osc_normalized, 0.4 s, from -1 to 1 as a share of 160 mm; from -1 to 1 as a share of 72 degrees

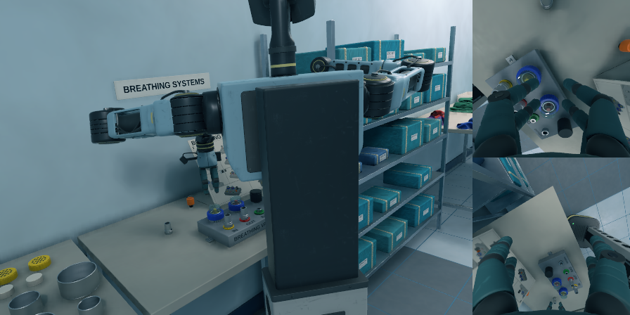R 434 -242 295, 0 0 -100, -99 -13 0, 112, tips 19 -66 131, 19 66 131, -19 66 131, -19 -66 131. L 357 202 140, 0 -1 -100, 100 7 0, 35, tips 19 25 131, 19 -26 131, -19 -25 131, -19 25 131. Base. Camera -741 212 525, 96 -10 -25, -12 -99 -9

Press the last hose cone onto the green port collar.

[-0.001, 0.003, 0.001, 0.000, 0.000, 0.000, -1.00, 0.000, 0.000, 0.000, 0.000, 0.000, 0.000, 0.000, 0.000, 0.000, 0.000, 0.000, 0.000, -0.093, 0.509, -0.220, 0.003, 0.000, 0.061, 0.39, 0.000, 0.000, 0.000, 0.000, 0.000, 0.000, 0.000, 0.000, 0.000, 0.000, 0.000, 0.000, 0.000, 0.000, 0.000]
